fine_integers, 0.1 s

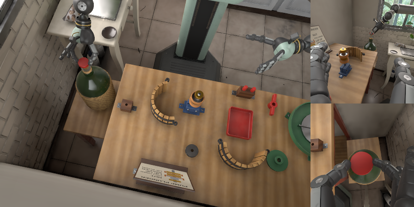R 477 -512 164, 61 -3 -79, -5 -100 0, 41, tips 0 -31 144, 23 89 140, 0 27 146, -23 78 145. L 364 184 281, 33 -94 -7, -94 -33 -3, 126, tips 0 76 145, 23 -74 147, 0 -74 147, -23 -74 147. Camera 950 -135 1089, -34 -3 -94, -19 98 3
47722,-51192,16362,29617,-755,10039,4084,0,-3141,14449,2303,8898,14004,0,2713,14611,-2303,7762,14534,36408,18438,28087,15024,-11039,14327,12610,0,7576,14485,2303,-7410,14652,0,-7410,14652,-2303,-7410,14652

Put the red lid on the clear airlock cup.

47709,-51247,16367,29615,-750,10038,4185,0,-3242,14449,2303,8923,14023,0,2827,14615,-2303,7724,14551,36404,18436,28090,15013,-11046,14340,12610,0,7576,14485,2303,-7410,14652,0,-7410,14652,-2303,-7410,14652
